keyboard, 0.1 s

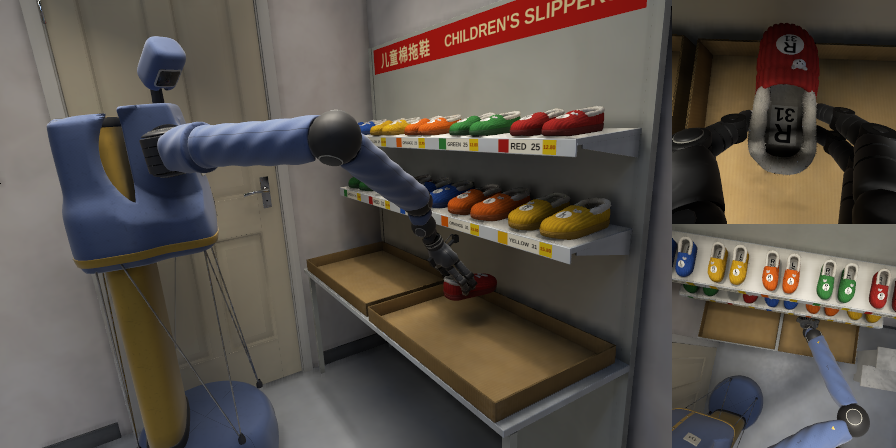R 361 588 1300, 45 87 19, 39 0 -92, 68, tips 0 -46 177, 15 45 178, -15 44 178. Base. Camera 729, -2 26 97, 100 9 0

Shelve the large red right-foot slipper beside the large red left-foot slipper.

> a5 w6 e1 x14
